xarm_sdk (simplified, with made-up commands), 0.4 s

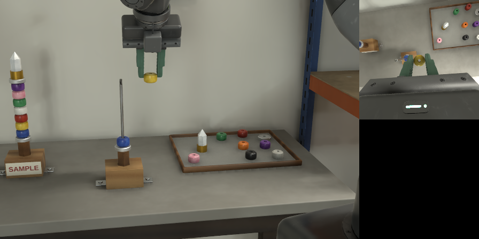R 624 140 251, 43 -12 -90, -26 -97 0, 27. Camera -311 465 465, 88 -37 -31, -38 -92 0
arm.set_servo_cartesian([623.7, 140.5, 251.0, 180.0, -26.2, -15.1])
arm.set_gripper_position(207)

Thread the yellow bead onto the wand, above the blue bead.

arm.set_servo_cartesian([621.6, 201.6, 270.4, 180.0, -25.7, -11.2])
arm.set_gripper_position(0)
